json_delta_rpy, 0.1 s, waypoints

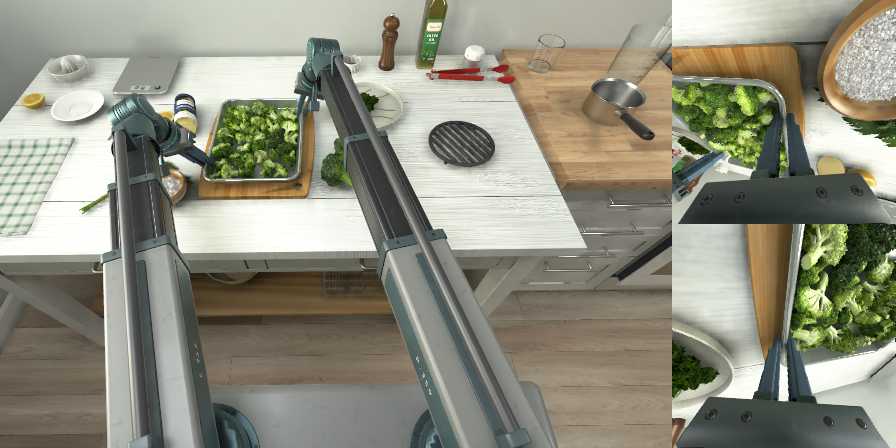R 903 83 41, 32 28 -90, 0 96 29, 8. L 700 318 43, 36 -26 -89, 0 96 -28, 8. Camera 36 0 709, 58 -1 -82, -2 -100 0

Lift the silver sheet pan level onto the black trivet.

{"right": {"position": {"x": -0.1, "y": -0.2, "z": 15.0}, "rotation": {"roll": -0.8, "pitch": -0.9, "yaw": -0.3}, "grip": 0.00}, "left": {"position": {"x": 0.0, "y": -0.1, "z": 15.0}, "rotation": {"roll": 0.2, "pitch": 0.3, "yaw": -0.1}, "grip": 0.00}}
